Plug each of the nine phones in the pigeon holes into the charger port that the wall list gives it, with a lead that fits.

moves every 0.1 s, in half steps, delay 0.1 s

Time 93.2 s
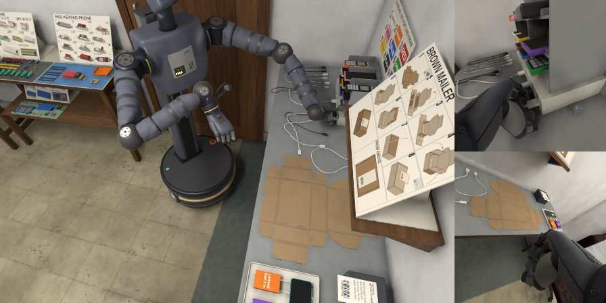C551 R485709436500600500560500420012t517528606i517566608m506544574r490540566l478539560e401680419 L617753502550587499477512403012t515472606i517433608m506457569r491459560l478460555e551676536

Lm500500503r499500504
L497500503r499500502l500500502
L493500504r500500502
L489500505i500500501r500500501l500500501
L489498505i500501501
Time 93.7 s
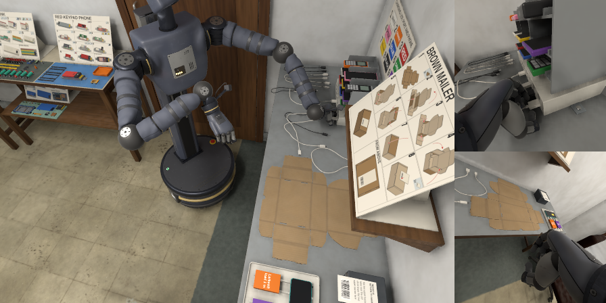C551 R485709436500600500561500420012t517528606i517566608m506544574r490540566l478539560e401680419 L617753503550587499477512403014t517473606i517432607m506457574r490460565l479461559e552676537

L486482503e508478508
L483462506
L478444520498494500500i500501500
L476438539497486503500
L478454563495478503500
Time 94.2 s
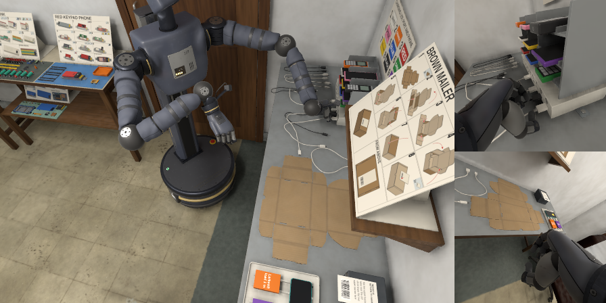C551 R485709436500600500561500420012t517528606i517566608m506544574r490540566l478539560e401680419 L612746505550586500479512403013t517473606i517433608m506457574r490460566l479461559e555669543

L482476578493472504500
L486492573493472504500
L491496556495478503500
L493498530499488502500
hold
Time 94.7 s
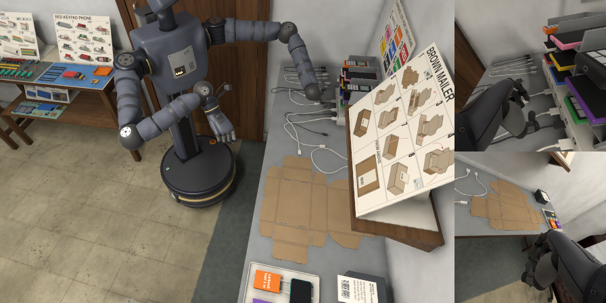C551 R485709436500600500561500420012t517528606i517566608m506544574r490540566l478539560e401680419 L608740523547588505500506400013t517473606i517433608m506457574r490460566l479461559e558663559

hold
hold
B500500502
B500500511
B499500526
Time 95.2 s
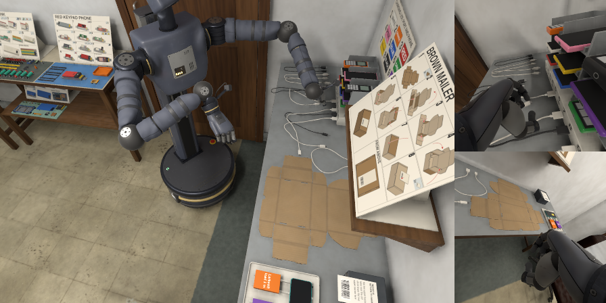C551 R486709436500600500561500421012t517528606i517566608m506544574r490540566l478539560e401680419 L607739524547588506502506400013t517473606i517433608m506457574r490460566l479461559e558663559

L501500504 B499500538
B500500538
B500500523
hold
L498496492
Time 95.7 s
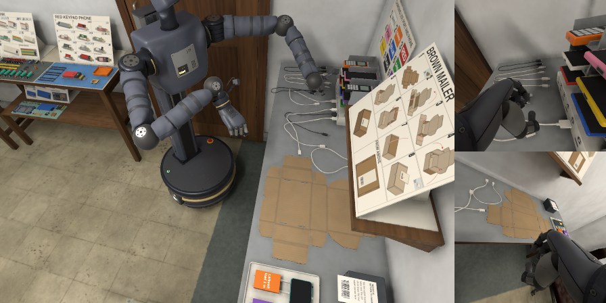C551 R497709445500600500569500428012t517528606i517566608m506544574r490540566l478539560e415680417 L609740545545588511513506401013t517473606i517433608m506457574r490460566l479461559e556663575

hold
L500500500
hold
hold
R498500499
